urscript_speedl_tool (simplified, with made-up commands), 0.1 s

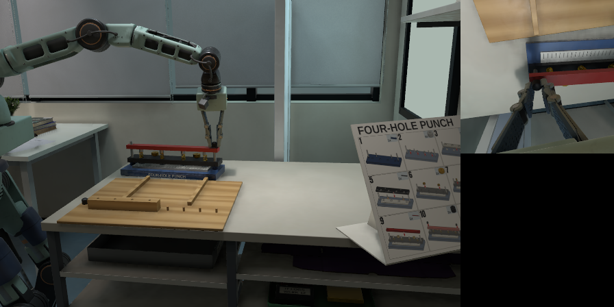R -61 310 1395, 1 96 26, -100 0 3, 16. Base. Camera 439, -1 25 97, 100 2 0

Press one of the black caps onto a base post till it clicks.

speedl(in_tool([-0.013, -0.001, -0.026, 0.00, 0.00, 0.00]), a=5)
rq_move(255)
set_base([0.000, 0.000, 0.00])
